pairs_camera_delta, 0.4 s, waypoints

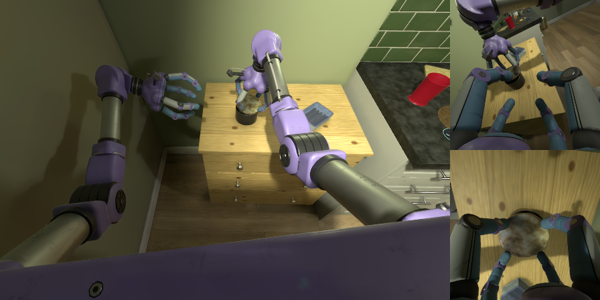R 113 -224 901, -10 47 88, 70 -60 40, 94, tips 0 -57 177, 57 1 178, -3 57 178, -60 -1 178. L -119 -186 749, 92 16 36, 21 59 -78, 76, tips 0 48 179, 48 0 179, 0 -48 179, -48 0 179. Camera 737, 0 -56 -83

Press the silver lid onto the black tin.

R: position x=-1 y=+7 z=+13 rotation rx=-0.7 ry=+0.4 rz=-0.3 grip=-14 thumb thumb_x=+0 thumb_y=+29 thumb_z=-10 index index_x=-44 index_y=-1 index_z=-18 middle middle_x=+3 middle_y=-44 middle_z=-18 ring ring_x=+47 ring_y=+2 ring_z=-18 | L: grip=+1 index index_x=+0 index_y=+0 index_z=+0 middle middle_x=+1 middle_y=-1 middle_z=+0 ring ring_x=+0 ring_y=+0 ring_z=+0
